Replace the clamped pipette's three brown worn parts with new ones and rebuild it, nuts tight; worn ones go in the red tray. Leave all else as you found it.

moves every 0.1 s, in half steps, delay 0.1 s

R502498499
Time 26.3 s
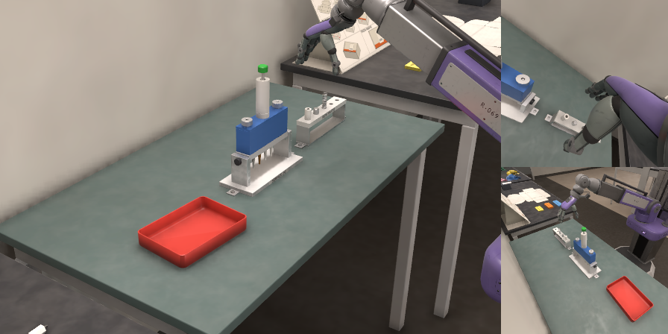C528 R540653669500600500424500565094t515490622i521603619m504605623r487605619l472601598e579612636

B499495500
B497482500
B493466500
B491454500
B490450500
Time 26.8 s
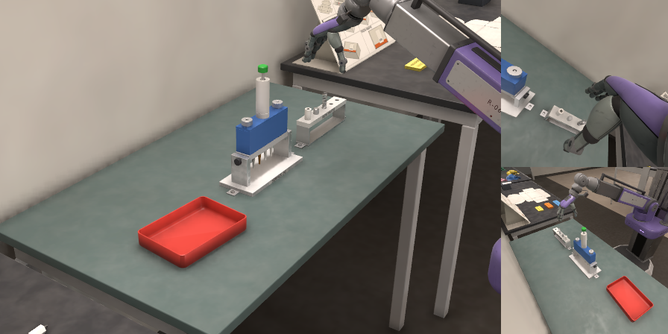C528 R550653676500600500424500565094t515490622i521603619m504605623r487605619l472601598e589612643

B491454500
B494467500
B497484500
hold
hold
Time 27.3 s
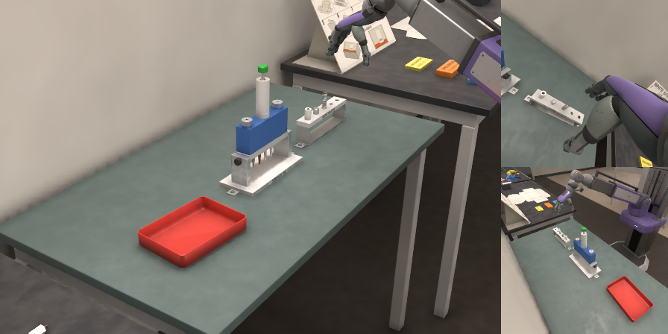C528 R561653685500600500424500565094t515490622i521603619m504605623r487605619l472601598e600612652

hold
hold
hold
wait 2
Ri499500500m500496501r500499500
Ri497500500m500479500r500485503l500495503
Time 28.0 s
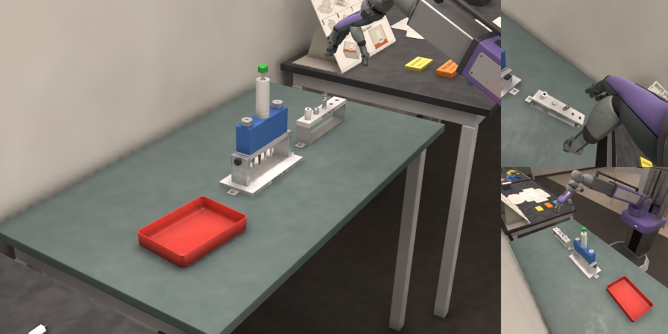C528 R561653685500600500424500565094t515490622i521603619m504605623r487605619l472601598e600612652

Ri496500500m501449487r500456498l502473507
Ri496500500m502442471r503435474l506447497
Ri497500500m502457470r504444459l509441476
Rr503470466l507460470
Rm501494491r502491479l504483476
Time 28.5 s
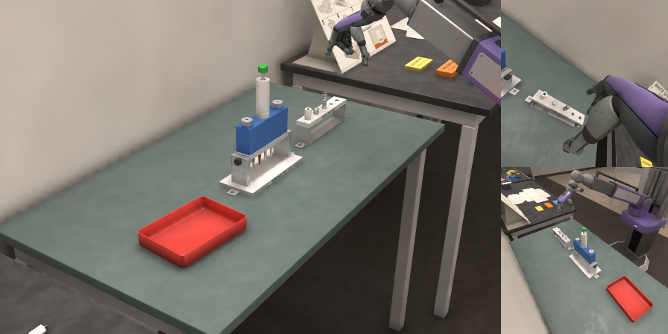C528 R561653685500600500424500565068t515490622i516603619m506542597r490536592l478543591e600612652

Rm500496493r500498493l502496491
R501498497t500501500i500499500m500497494r500499495l502497493
R492498479497498502500t500505500i500496501l502498495
R481496456494496506500t500508500i499493502
R469494428491494508500t500510500i499491503
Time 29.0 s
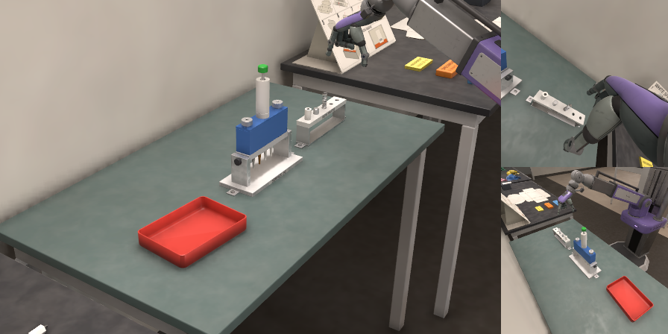C528 R560653682499600499424500565061t515493622i516601619m506536587r491532579l481532571e599612649

R461492409487494510500t500511500
R455492399484492512500t500511500i500494502
R453492396482490513500t500511500i500493501
R455494399482490513500t500509500i500491501
R458494404484492512500t500507500i500489501
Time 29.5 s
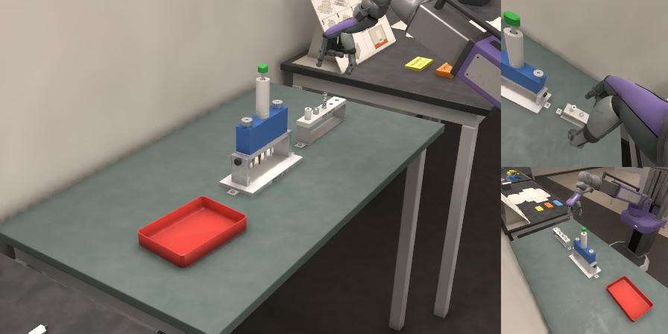C528 R548651658491599487420500559039t515509622i515589622m506536587r491531579l481532571e594612634

R465496425489494509500t500506500i500491501
R475496445492496507500i500491501
R487498470t500504500i500495500
Rt500505500i500498500
R502498499498500501500t500505500i500497500
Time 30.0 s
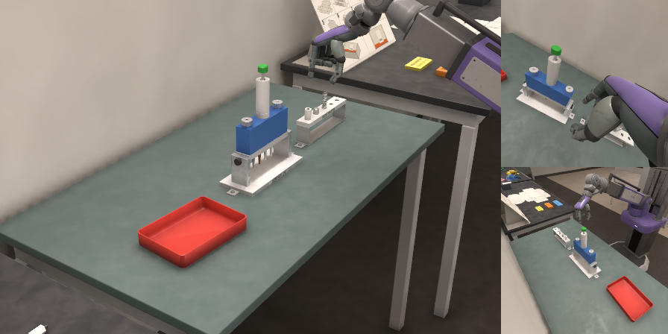C528 R541651643486597479417500556024t515517622i515576623m506536587r491531579l481532571e592613627

Rt500502499i500490499m500500499r500500498
Rt500502500i500497500m500501500r500500499
Rm500501500
Rm500500501
R504496502
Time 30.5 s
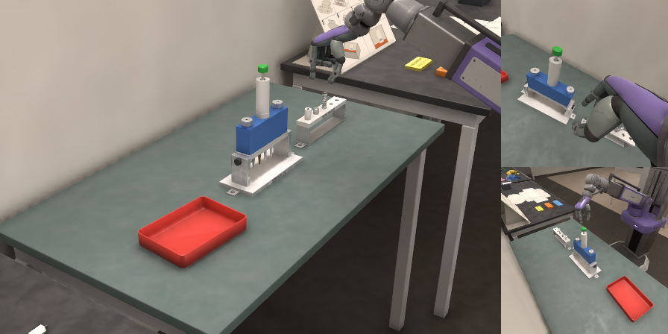C528 R541651643485597479417500556019t515521622i515573623m506537587r491532578l481532570e592613627

Rm500499500
hold
hold
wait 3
R484506500500502500500
R462514502500506500500
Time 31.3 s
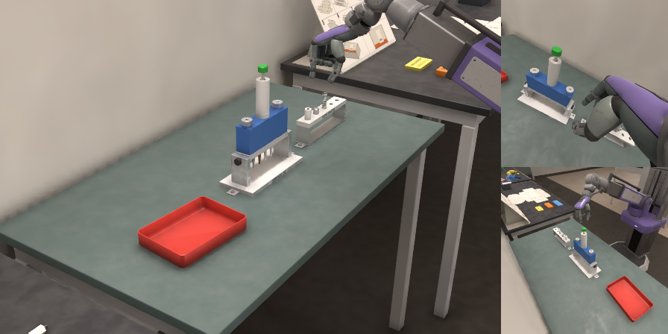C528 R540651644485597479418500557018t515521622i515573623m506536587r491532578l481532570e591613627

R438524504500512500500
R424528505500516500500
R418532506501518502500
R422530506501518502500
R438524504501514502500
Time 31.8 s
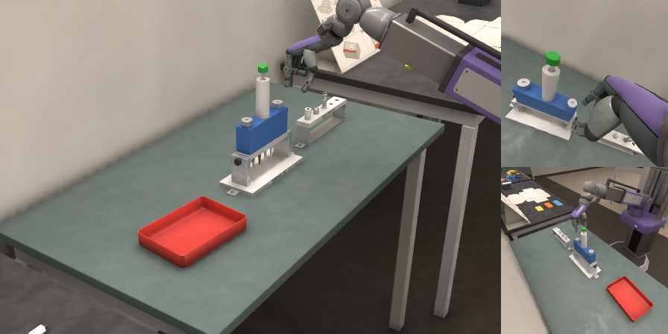C528 R524658645483597480425500566018t515522622i515573623m506536587r491532578l481532570e577617626

R458514504
R479506500500504500500
hold
hold
hold
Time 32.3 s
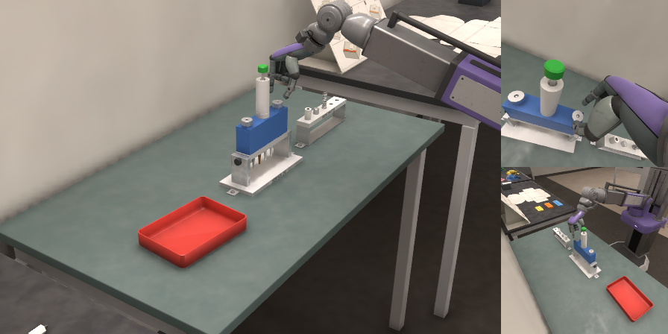C528 R515661645482597481428501570018t515522622i515573623m506536587r491532578l481532570e567620626

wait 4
R504514502
R502530503501500502500
R502536503
R503530501
R503518501
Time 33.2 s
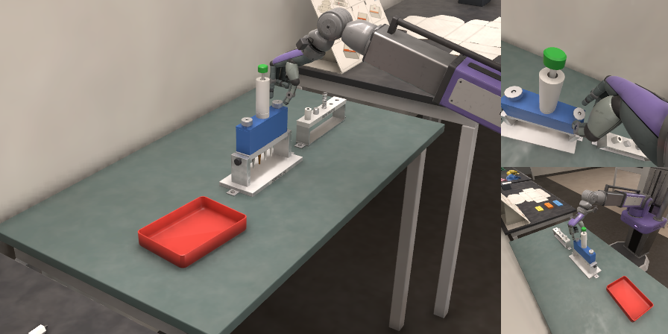C528 R515666646482597482428500570018t515522622i515573623m506536587r491532578l481532570e568626626

hold
hold
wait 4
Rt500504500i500492500
Rt500507500i501490499
Rt500510500
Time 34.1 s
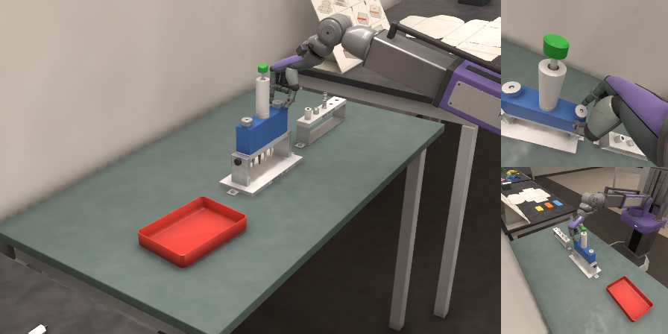C528 R515668646482597482428500570012t515525622i515567623m506536587r491532578l481532570e568627626

Rt500505500i500499500
Rt500500499i500501500
Rt501518493i502481495m500500498r500499498l501500499
Rt505537481i507460483m500498496r501499496l502499496
Rt508548467i512448468m500498496
R504496500500492500500m500498496r500499496l502500496
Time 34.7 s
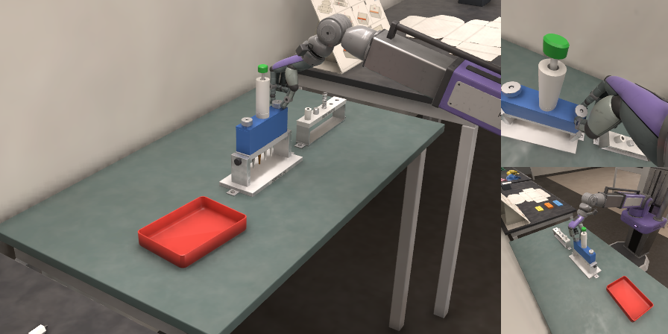C528 R515668646482597482428500570005t515530621i515564622m506535584r492531575l482531567e568627626

R503496501500478500500i512449469m500498496r500499496l502500496
R502496503500466500500t508545469i512448468m500498496r500499496
R500496504500460500500t507544470m500499496r500499496l501499496
R500496504500460500500i512446467m500499496r500499496l500499496
R501496506498460501500m501499496r500499496
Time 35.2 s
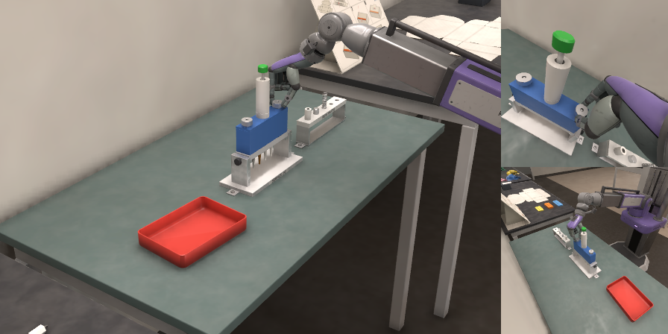C528 R516668646487597478412499548003t516532621i515566623m506533578r492529570l484530561e569627633

R501496506498460501500m501499496r500499496l500500497
R500496507500460500500m500499496r500499496
R499496505500460500500
R499496505500458500500m500500497r500500497l500501499
R499496505499460498500
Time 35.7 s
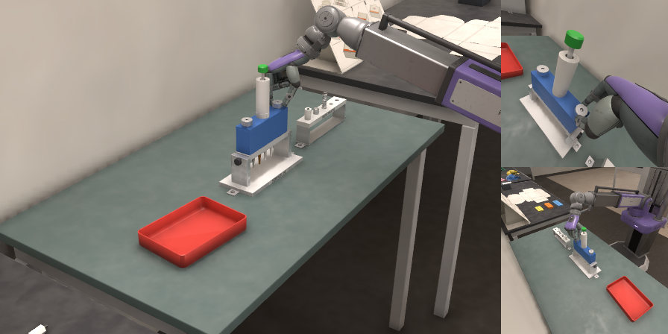C528 R516668646495597475401499515002t516533621i515567623m507532573r492528566l483531557e566627643

R499496505499460498500
R498496504500466500500m500501498r500501498l501500500
hold
R500496504500494500500
hold
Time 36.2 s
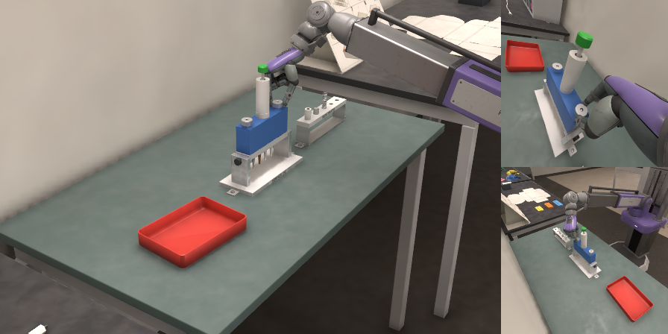C528 R515668646501597475400500493002t516533621i516567623m507533570r492529564l483531556e562626650

hold
R503498501
hold
hold
Rt506543471i512445466r499500498
R503498501500500500500
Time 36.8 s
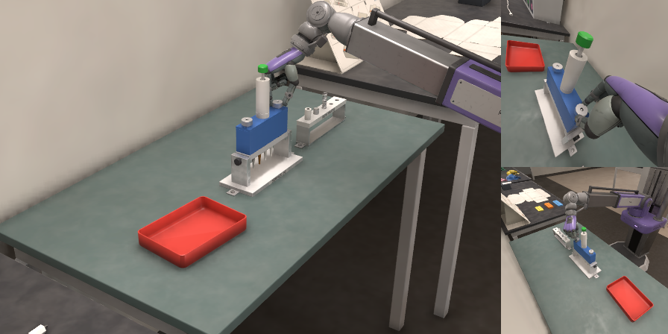C528 R515668646501597474400499493002t516533620i516567623m507533570r492529564l483531556e562626649

hold
hold
hold
R501496502499514498500t505534482i509455479r500500499
R500496504499530498500t501513495i502483496
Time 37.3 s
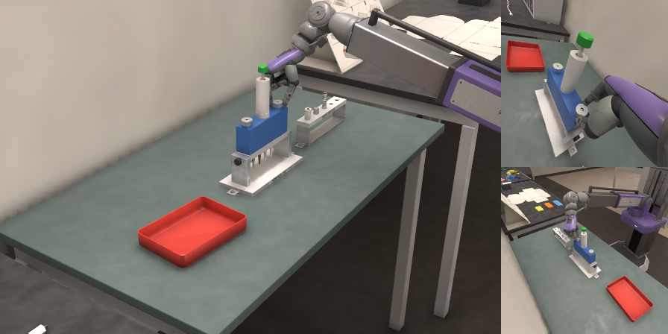C528 R515668646501597474400500496002t515533620i515567623m507533570r492529564l483531556e562626649

R502496503500538500500t501500500i500501500r499500500l501500500
R504496502500538500500t500501499r499500500l499500500
R504496502500538500500t500501499i500502500r500500499l500500501
R506496499500538500500t500501499i500501500r500500499l501500500
R519496484503538501500t500499499i500503500l501500500
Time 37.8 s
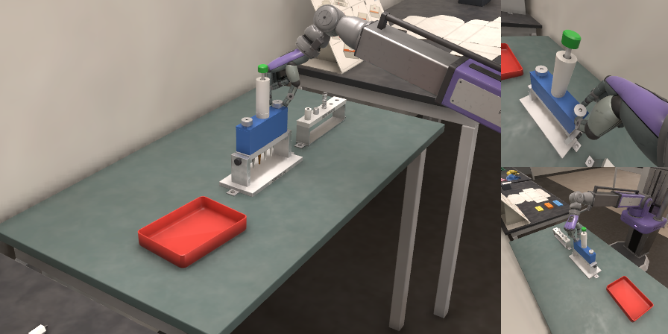C528 R516668647492596475404500529007t515530621i516569623m507533570r492529564l483531556e567626640

R526496469502538499500t500498499i500504500
R511496456500538500500
R485496458500536500500t500499500i501495500
R459498489500522500500i501490500
R448498530t500499501m500500503r500500502l500500502
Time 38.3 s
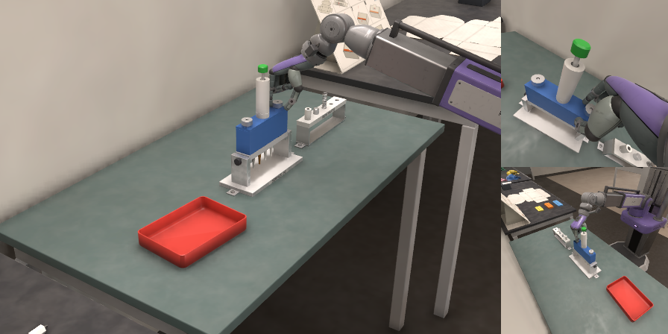C528 R514667639485597479417500556010t514528620i516573623m507533570r492529564l483531556e567626625

R473498553t501496501i500499500r500501505l500500505
R510498552i500501500m499502511r500501505l500500510
R537498550t498499500l500500506
R545500545t491502500i500499500r500501503
R555498514t490510499m500501503r500501503l500501502
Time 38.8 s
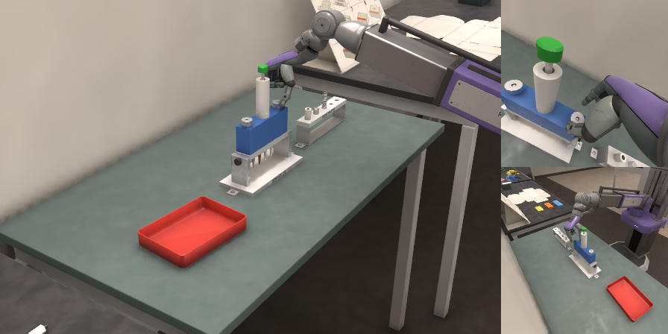C528 R515667651485596478417500556021t518518622i516572623m506534581r492530571l482531563e567626636

R557500471t495508499m500501503l500501504
R531498447t499502500m500501503r499500504l500502504
R495498447t501500500i499500500m500501503r499501503l500501502
R471498450m500501503r499501503l500501502
R458498448t501500500i501494500r500501502l500500502
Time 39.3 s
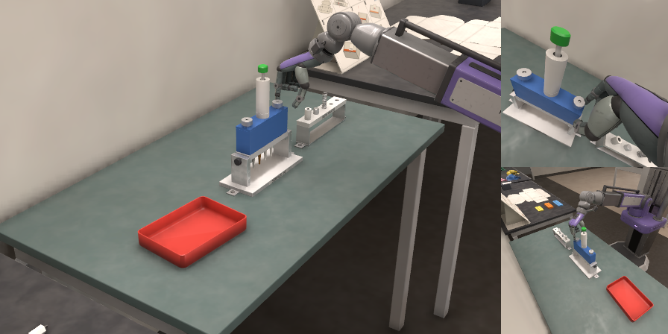C528 R519668643485597479418500557021t515524622i513583623m506536585r491531576l482532567e572627627

R450498486i502485500
R448496530
R473498553i501498500l500500502
R510498552i500501500
R537498550i500502500
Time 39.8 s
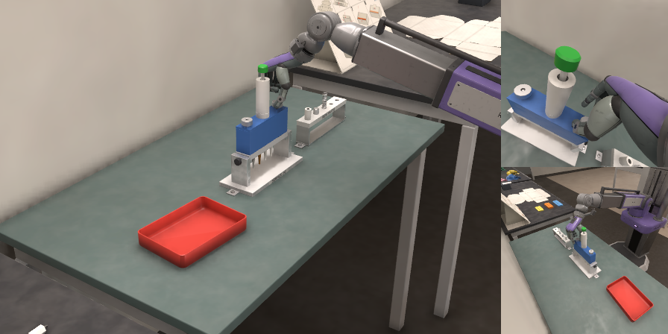C528 R510668646486596478417500556018t523520623i515569623m506536586r491531578l482532570e563626632

R546498547t492505499
R556498516t490511498
R557498471t495508499
R531498447t500502500
R495498447t501499500
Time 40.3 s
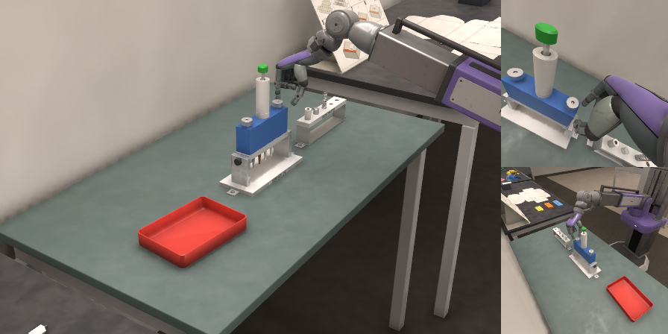C528 R522668647485597479417500556013t513525622i515571623m506536586r491532578l481532570e574627631

R469498451
R456498449
R449498484i502486500
R447496529i501490500
R475498552i500498500
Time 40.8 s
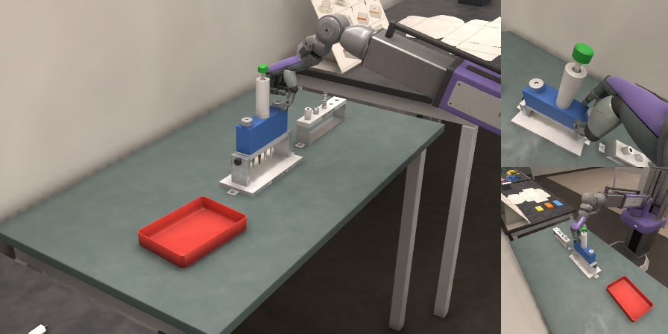C528 R511667642486597479417500556014t515524621i515570623m506536586r491532578l481532570e564626628

R510498552i500501500
R537498550t499501500
R544498548t492505500
R555498514t490512499
R556500469
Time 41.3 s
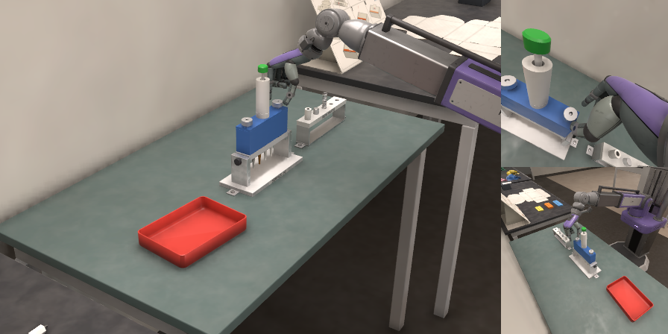C528 R517668652485596478417500556016t515523622i515571623m506536586r491532578l481532570e570626636

R531498447t500502500
R495498447t501499500
R469498451
R458498448
R449498481i502487500
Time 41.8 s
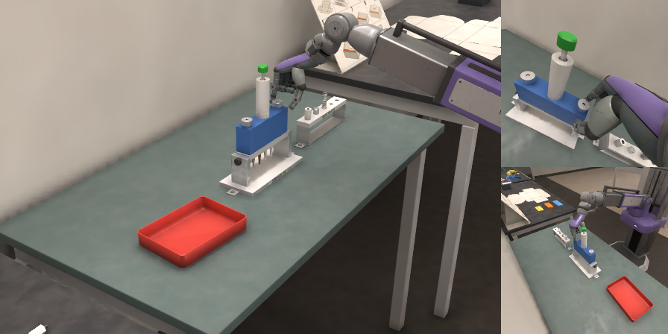C528 R516668640485597479417500556018t515524622i514578623m506536586r491532578l481532570e570627625

R447496524i501490499
R459498533i500498500
R486498515i500502500
hold
hold
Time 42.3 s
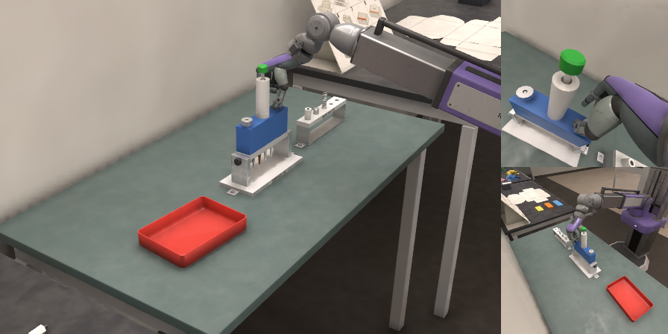C528 R508668644486597478417500556015t515524622i515571623m506536586r491532578l481532570e562626629

R503498501
R509498511
R522498529
R534498545
R540498553
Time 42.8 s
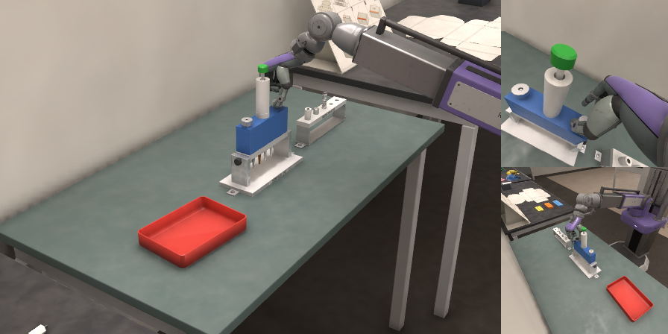C528 R511668647485596478417500556021t524518623i515571623m506536586r491532578l481532570e564626633

R550496533t490507499
R558498492t491512498
R545498455t498504499
R511498447t501500500
R478496450t502499500
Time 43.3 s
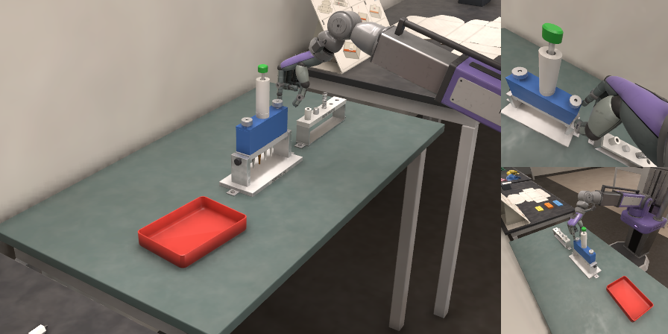C528 R521668646485597479417500556015t513525622i514574623m506536586r491532578l481532570e574627630

R462496448
R453498463i502490500
R447498505i502486500
R459498545i500495499
R492498553i500500499
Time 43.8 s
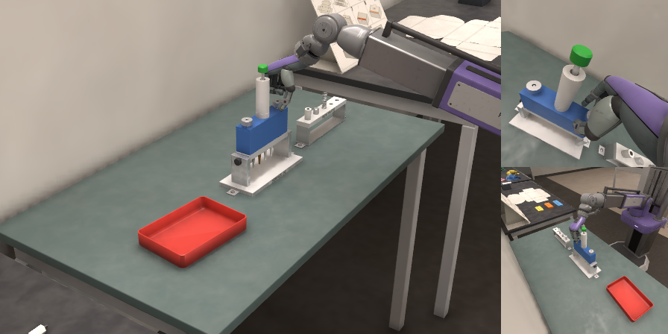C528 R510668643486597478417500556014t515524622i515569623m506536586r491532578l481532570e563626629

R525498550i499502500
R539498551
R550498533t491508499i500501501
R558498492t492512498
R546498457t498504499
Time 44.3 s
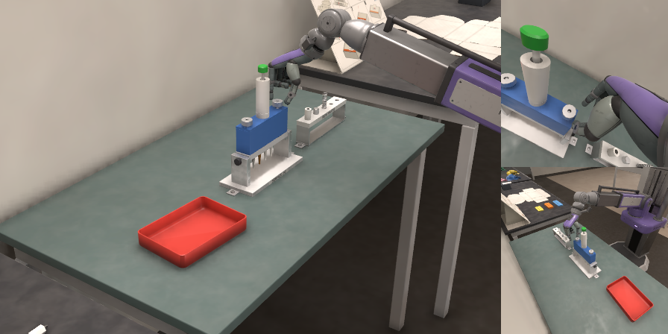C528 R519668651485596478417500556015t514524622i515571623m506536586r491532578l481532570e571626635

R513496446t501500500
R480498449
R464498447
R454498462i502490500
R446496504i502486500
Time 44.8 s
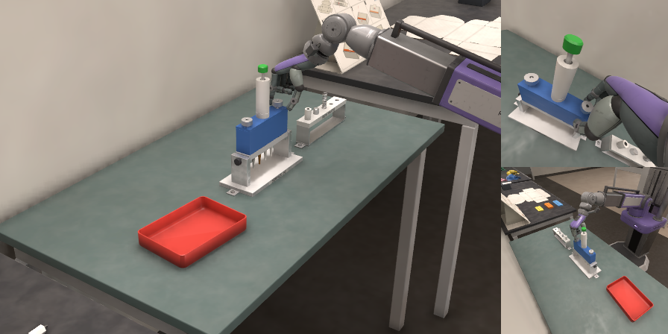C528 R515668639485597479417500556016t515525622i515574623m506536586r491532578l481532570e569626625

R458498543i500495500
R491498556i500500499
R526498552i500502500
R539498551
R550498533t490508498i500501500
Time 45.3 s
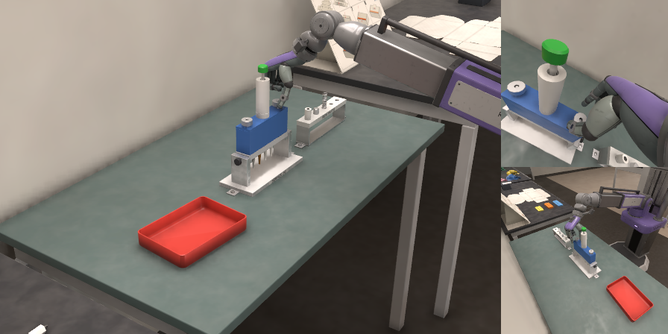C528 R514668650486597478417500556024t520515623i515570623m506536586r491532578l481532570e566626635

R558498492t492512498
R545498455t498504499
R513498446t501500500
R481498451
R464498447
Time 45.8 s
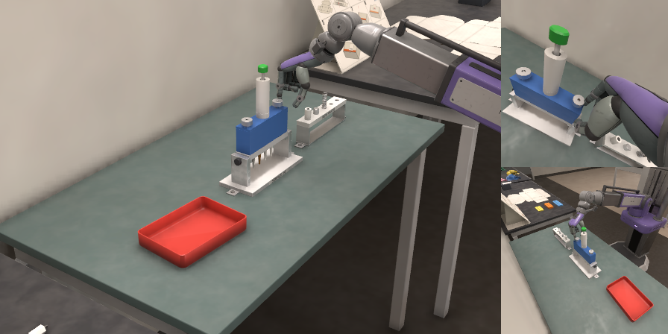C528 R520668645485597479418500557019t514525622i513580623m506536586r491532578l481532570e573627629

R452498461i502490500
R445496505i502486499
R459496545i500495499
R493498555i500501500
R527498549
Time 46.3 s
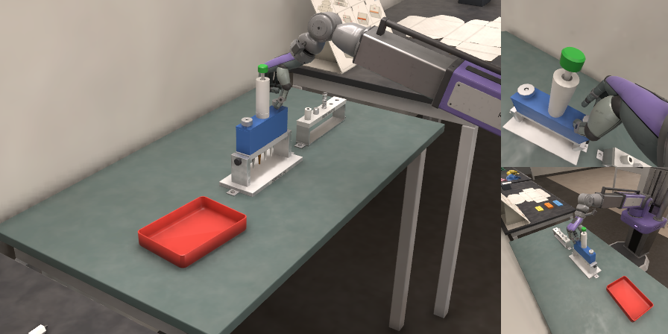C528 R510668646486596478417500556017t520521622i515569622m506536586r491532578l481532570e563626631

R539498551
R550498533t491508499
R558498492t492512498
R546498457t498504499
R513498446t501500500
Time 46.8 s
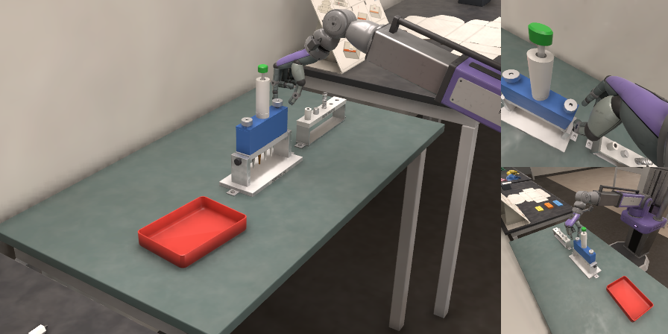C528 R521668648485596478417500556014t513525622i515571623m506536586r491532578l481532570e574627632

R480498449
R464498447
R453498463i502489500
R447498508i502485500
R450498534i500495500
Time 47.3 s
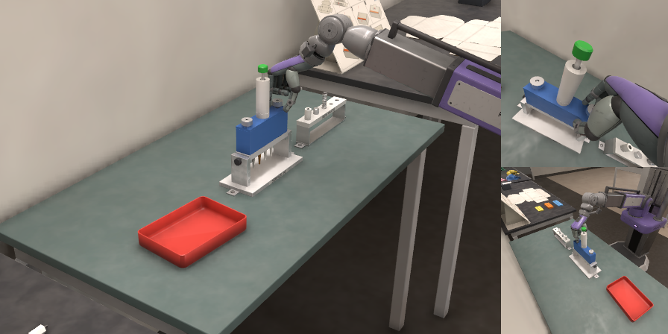C528 R512668640486597479417500556015t515524622i515571623m506536586r491532578l481532570e565626626

R473498525i499500500
Ri500502500
hold
Ri500501500
R505498504
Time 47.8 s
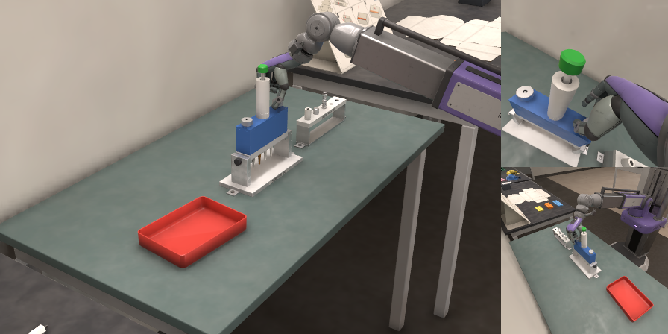C528 R508668644485597478417500556015t515524622i515571623m506536586r491532578l481532570e562626629

R517498520
R528498537
R537498548
R544498548t491504499
R553498515t489511498
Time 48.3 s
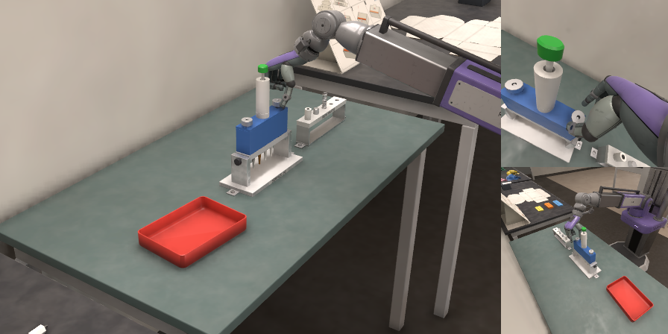C528 R515668651485596478417500556020t517519623i515571623m506536586r491532578l481532570e567626636

R555498472
R530496448t500502500
R495496447t502499500
R469498451
R456498449i501494500
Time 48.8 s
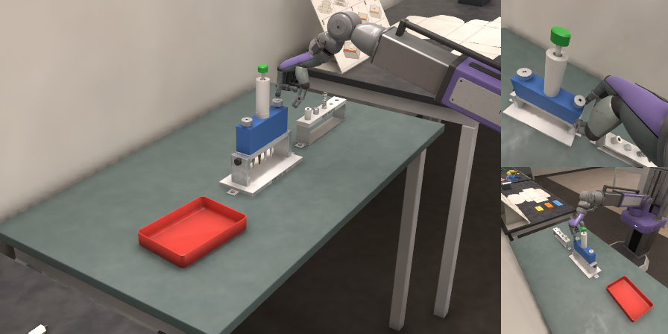C528 R519667643485597479418500557021t514524622i513583623m506536586r491532578l481532570e572626627

R450498486i503485500
R448498530
R473498553i500498500
R512498551i499502500
R537498550t499501500
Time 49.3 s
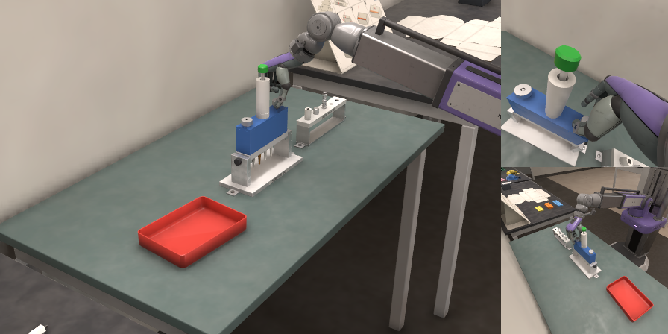C528 R511668646486596478417500556020t521518623i515570623m506536586r491532578l481532570e564626632

R543498546t494506499
R551498512t494512499
R556498469t498505499
R531498447t500501500
R495498447
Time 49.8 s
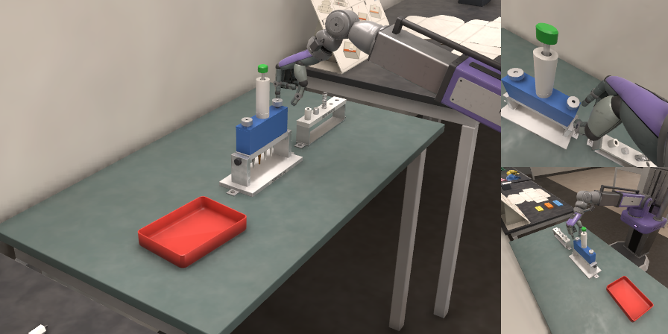C528 R521668647485597478417500556014t514525622i515571623m506536586r491532578l481532570e574627631

R469498451t501499500
R459498450t501499500i502492500
R452498486i503485500
R448498530
R473498553i500499500
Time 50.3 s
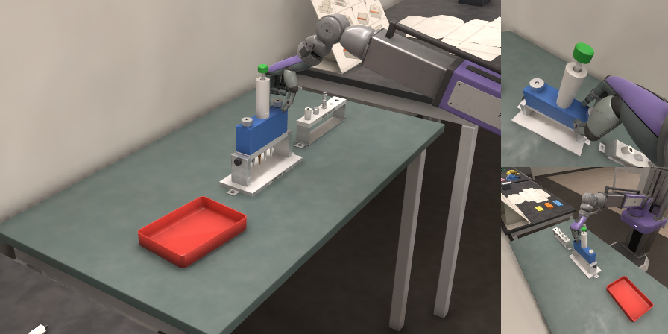C528 R511668642486597479417500556014t515524622i516569623m506536586r491532578l481532570e564626628

R510498552
R537498550i499502500
R542498547t493505499
R535498521t493512498
R527498487500502500500t498506499
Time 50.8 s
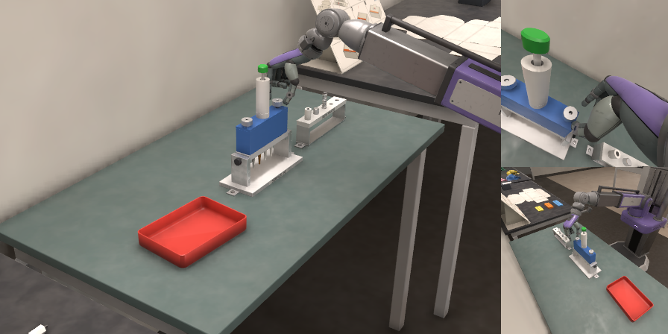C528 R515668652485596478417500556017t515522622i515571623m506536586r491532578l481532570e567626636

R509494464500516500500t500501500
R491492461502528499500
R488492472503522501500
R496496489501510502500t501499500
hold
